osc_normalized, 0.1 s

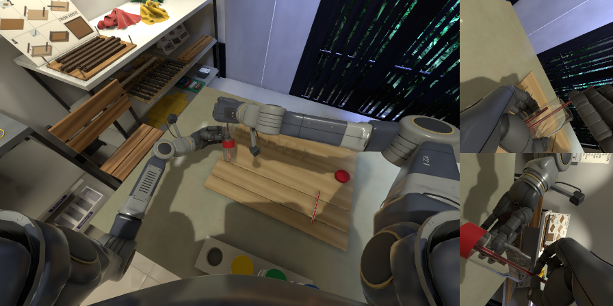R 573 13 215, 82 0 -57, 1 100 1, 0, tips 18 37 106, 20 53 108, 7 45 63, -10 43 56, -22 42 51. L 525 13 147, 4 -100 -1, -87 -5 50, 41, tips 15 -18 124, 20 -73 125, 4 -74 126, -13 -74 121, -27 -69 109. Base. Head 0 57. Camera 103 0 670, 54 0 -84, 0 -100 0

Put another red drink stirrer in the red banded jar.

[0.000, 0.000, 0.000, 0.000, 0.000, 0.000, 0.99, 0.000, -0.012, 0.017, -0.005, 0.015, 0.020, 0.000, -0.003, 0.013, 0.000, 0.000, 0.000, 0.000, 0.000, 0.000, 0.000, 0.000, 0.000, 0.000, 0.000, 0.000, 0.46, 0.000, 0.000, 0.000, 0.000, 0.000, 0.000, 0.000, 0.000, 0.000, 0.000, 0.000, 0.000, 0.000, 0.000, 0.000, 0.000, 0.000, 0.000, 0.000, 0.000]
